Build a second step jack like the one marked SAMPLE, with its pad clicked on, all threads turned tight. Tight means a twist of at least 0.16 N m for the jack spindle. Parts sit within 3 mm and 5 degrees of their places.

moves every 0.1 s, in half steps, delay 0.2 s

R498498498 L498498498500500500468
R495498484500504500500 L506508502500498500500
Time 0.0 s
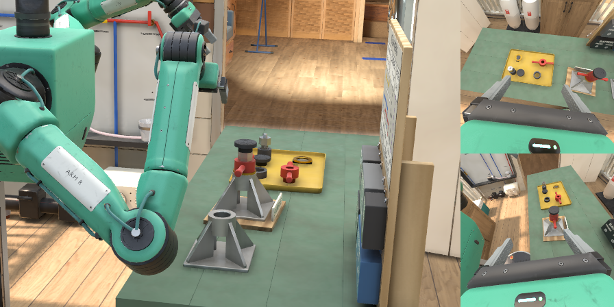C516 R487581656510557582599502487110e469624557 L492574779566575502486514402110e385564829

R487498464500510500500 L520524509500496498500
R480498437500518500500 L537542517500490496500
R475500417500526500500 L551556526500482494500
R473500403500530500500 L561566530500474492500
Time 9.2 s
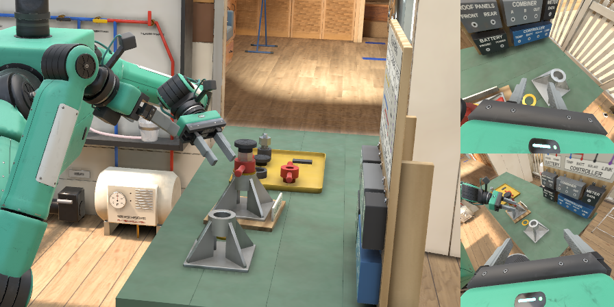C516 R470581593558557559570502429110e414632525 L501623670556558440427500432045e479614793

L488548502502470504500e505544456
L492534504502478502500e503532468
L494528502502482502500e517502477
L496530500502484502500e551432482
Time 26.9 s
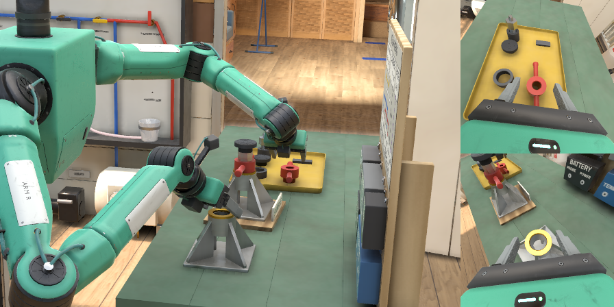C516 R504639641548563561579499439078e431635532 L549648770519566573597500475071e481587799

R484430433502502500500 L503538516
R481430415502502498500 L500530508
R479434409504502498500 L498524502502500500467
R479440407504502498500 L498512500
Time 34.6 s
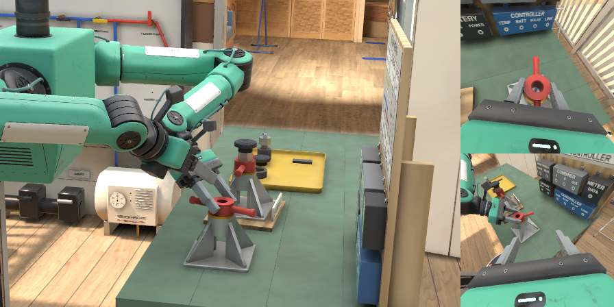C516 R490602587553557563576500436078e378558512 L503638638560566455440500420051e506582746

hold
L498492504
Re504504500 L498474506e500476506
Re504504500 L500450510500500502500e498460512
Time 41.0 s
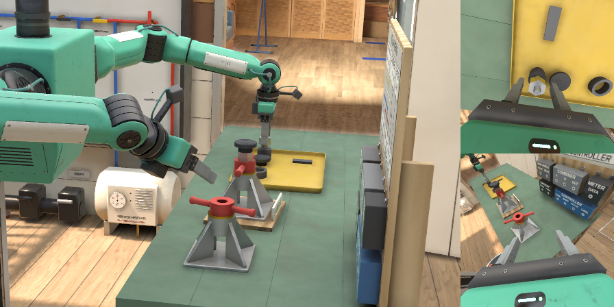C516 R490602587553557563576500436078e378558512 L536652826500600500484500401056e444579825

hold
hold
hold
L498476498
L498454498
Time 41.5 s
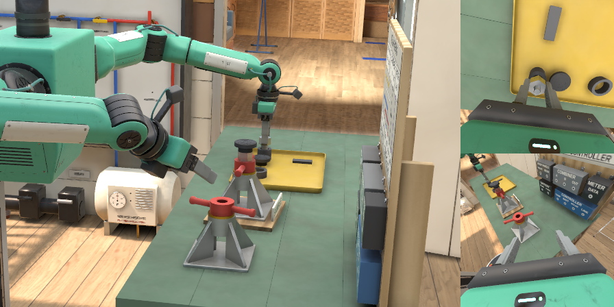C516 R490602587553557563576500436078e378558512 L536652826500600500484500401031e445579825

L498432496
L494422490500498500500
L493412470500490500500
L490410450500484500500
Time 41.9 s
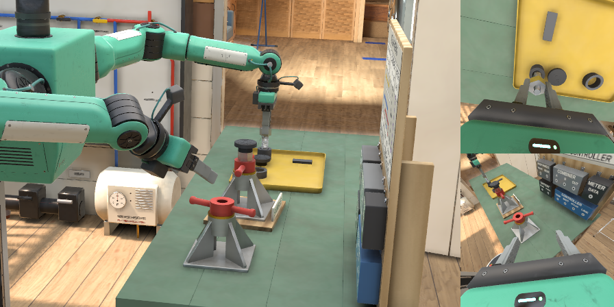C516 R490602587553557563576500436078e378558512 L536642826500600500484500401031e443577826

L486416428500480500500
L485424413500480500500
L483434405500480500500
L481442401500480500500e512484494
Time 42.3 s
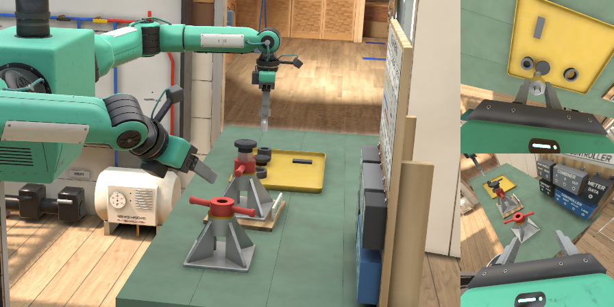C516 R490602587553557563576500436078e378558512 L534625814500600500496500400031e441575826

L481448397500480500500e516480493
L481452395500480500500e524478489
L481456393498478500500
L481460391498478500500
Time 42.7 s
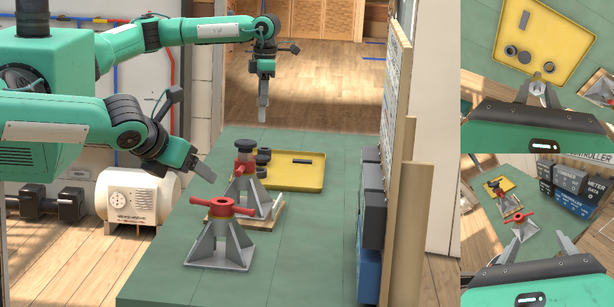C516 R490602587553557563576500436078e378558512 L530614794500600500510500401031e443572826

L479464391500480500500
L479466391500480500500
L479470391498480500500
L480470389498480500500e549472470
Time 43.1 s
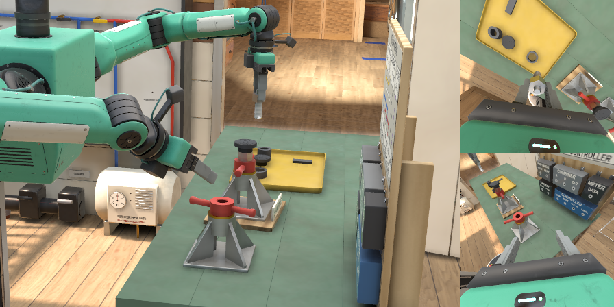C516 R490602587553557563576500436078e378558512 L526606771500600500526500403031e449568823

L480474389500480500500e553466464
L480476389500480500500e555468460
L480478389500480500500e557470456
L479480391498480500500e558468450
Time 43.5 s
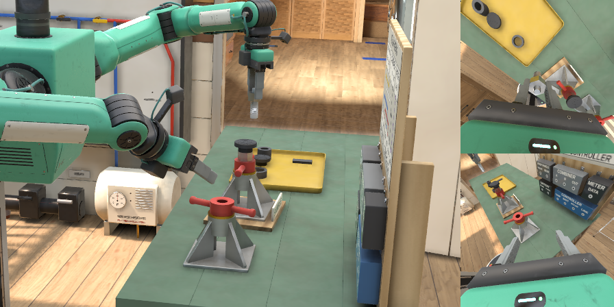C516 R490602587553557563576500436078e378558512 L522601748500600500540500408031e458563817

L480484389498480500500
L479488391500478500500
L478488389500480500500
L478490389500480500500
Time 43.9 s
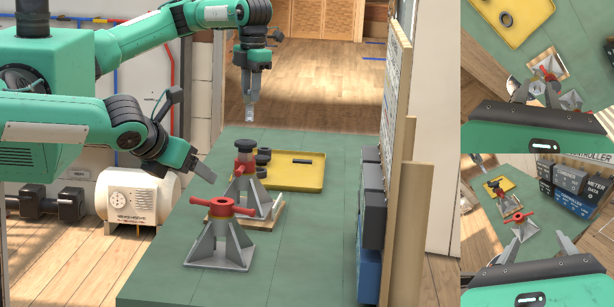C516 R490602587553557563576500436078e378558512 L518598725500600500553500415031e470556807

R496498500 L478494389498480500500e555468422
L480496389498480498500e551468418
L479500391498480498500e549474414
L479504393500478500500e547478409
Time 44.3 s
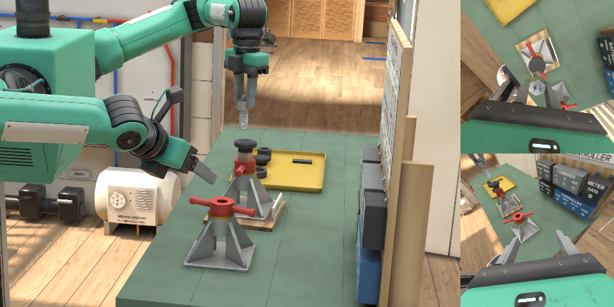C516 R490602587553557563576500436078e378558512 L513597701500600500565500424031e483550791

L479508393500478500500e543480403
L479512393500480500500e539486401
L479518393498480498500e533488401
L479524395498480498500
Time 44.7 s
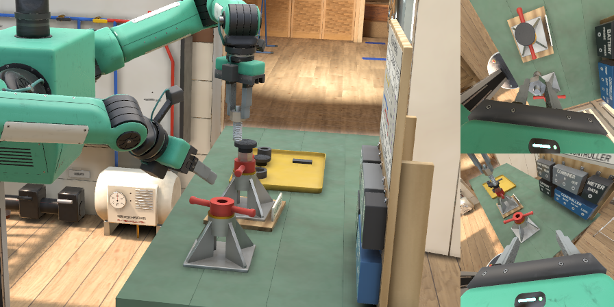C516 R490602587553557563576500436078e378558512 L509598678500600501576501435031e492544772

L479530399498480500500
L481538401498480500500
L485548411498480498500
L484554423500482498500
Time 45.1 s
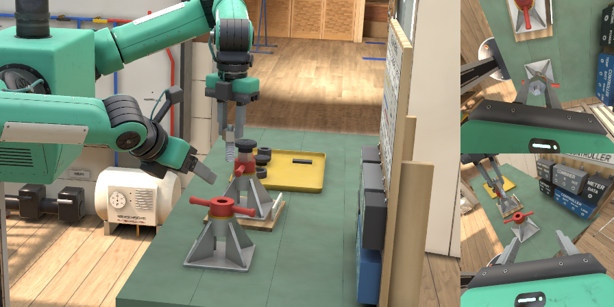C516 R490602587553557563576500436078e378558512 L505605655500600500585500447031e499543751

L488548446500486500500
L493536468498490500500
L496518488
hold
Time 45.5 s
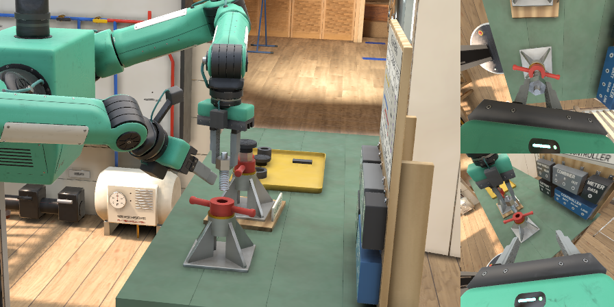C516 R490602586553557563576500436078e378558512 L502616640500600501591500458031e502546733

hold
hold
hold
hold
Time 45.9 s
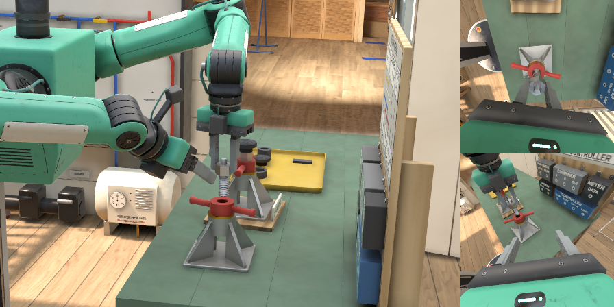C516 R490602587553557563576500436078e378558512 L502617639500600500591500459031e502548731

hold
L498496506
hold
hold
hold
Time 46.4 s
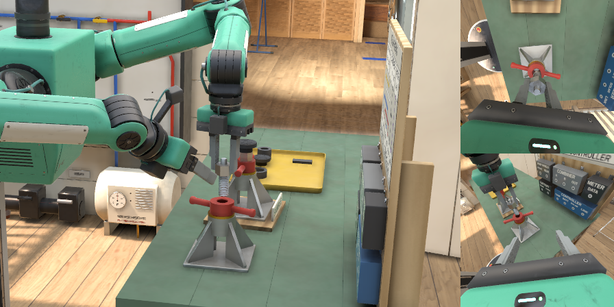C516 R490602587553557563576500436078e378558512 L502617639500600500591500459031e502548732

L496506502
L494516504
L494518504
L496512504500508500500
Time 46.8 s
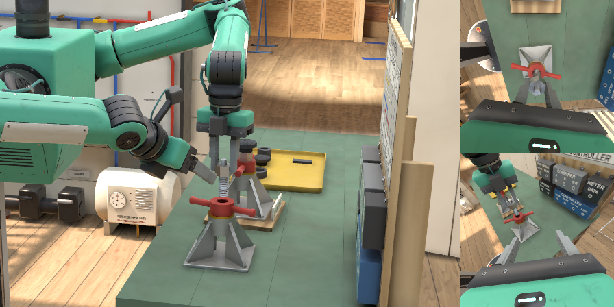C516 R490602587553557563576500436078e378558512 L502618639500600500591500459031e502548732

L498506502500546500500
L498506502502588500500
L498506502502610500500
L498506502500614500500
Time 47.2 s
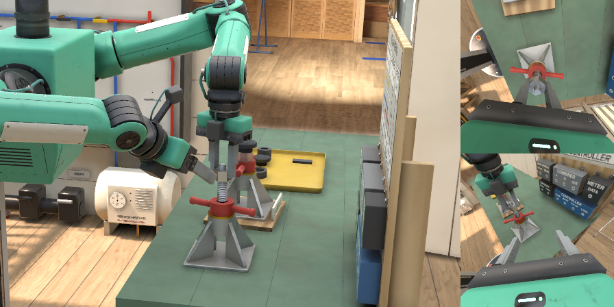C516 R490602587553557563576500436078e378558512 L501620639500600499580500440031e503550732

L496508502500616500500
L496508502500616500500
L496508502500616500500
L496508502500616500500
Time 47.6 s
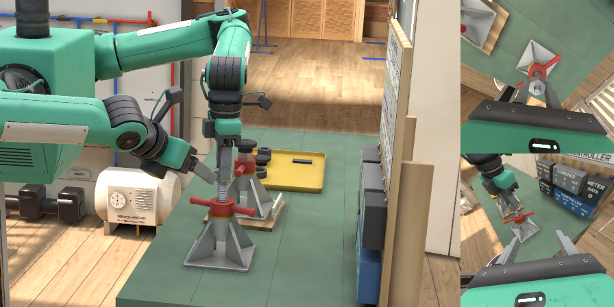C516 R490602587553557563576500436078e378558512 L502621639500600500511500401031e504556732

L496508502500616500500
L496508504500616500500e504520500
L496508504500616500500e504520500
L496508504500616502500e504522500
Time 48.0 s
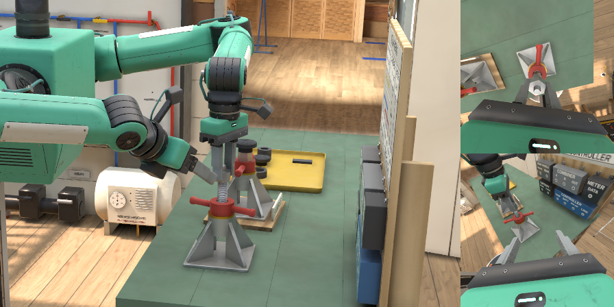C516 R490602587553557563576500436078e378558512 L502621639500600500433500425031e505560732

L496508504502616502500e504522500
L496508504502608500500e502516496
L496508504500568500500
L498506504500528500500
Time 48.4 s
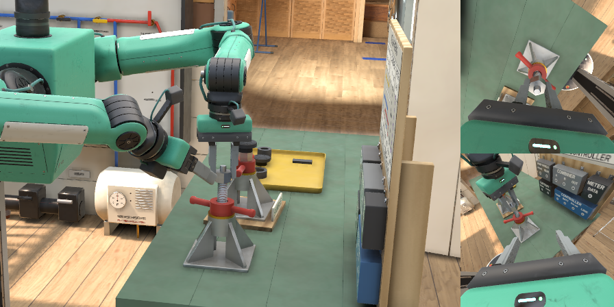C516 R490602587553557563576500436078e378558512 L501621639500600500400500499031e506563732

hold
hold
L498506504500546500500
L498506502502590500500
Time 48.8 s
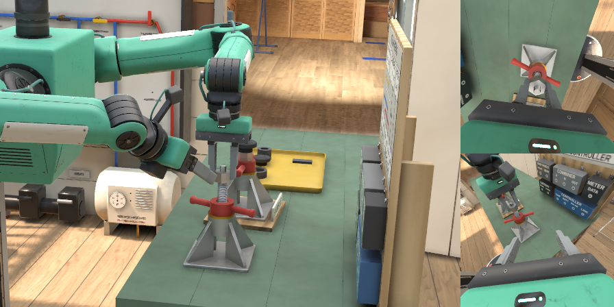C516 R490602587553557563576500436078e378558512 L501621639500600500402500520031e506564732

L498506502502610502500
L498506502502614502500
L498506502502614500500
L498506502502614500500
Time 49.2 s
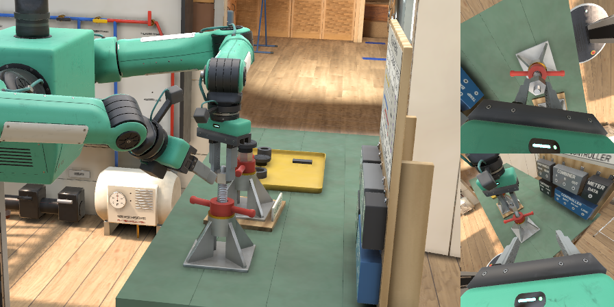C516 R490602587553557563576500436078e378558512 L501621639500600500432500573031e506566732

L498506502502614502500
L498506504502614502500
L496506504502612500500
L496508502502612500500
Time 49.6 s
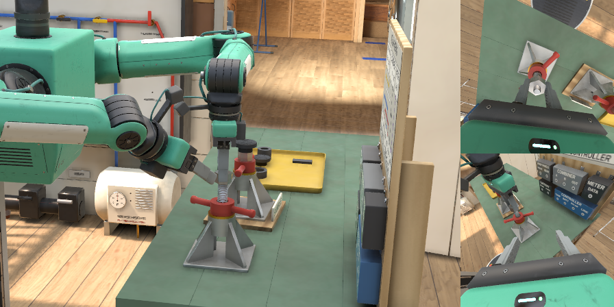C516 R490602587553557563576500436078e378558512 L501622639500600500507500600031e507569732

L498508502502614500500
L498508502502614502500
L498508502502614500500
L498508502500608500519
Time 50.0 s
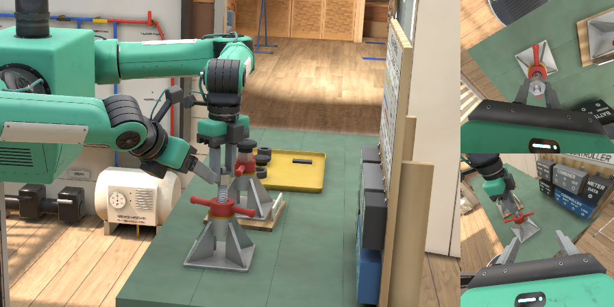C516 R490602587553557563576500436078e378558512 L501622639500600500577500563031e507571732

L498504502500570500500
L498500502
hold
L496494502
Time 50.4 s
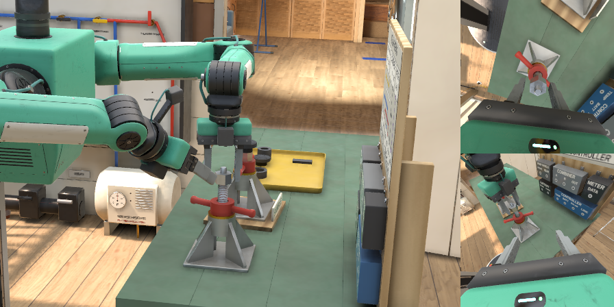C516 R490602587553557563576500436078e378558512 L501623639500600500600500507050e507573732

hold
hold
hold
hold
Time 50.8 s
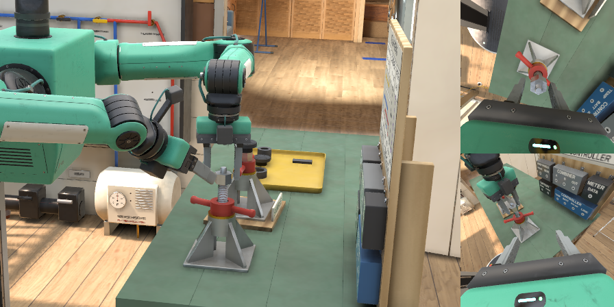C516 R490602587553557563576500436078e378558512 L501622639500600500600500507050e507573732

L500500504500456500500
L500500506500410500500e500492502
L500500504500388498500
L498498502500388498500
L496500502498388500500
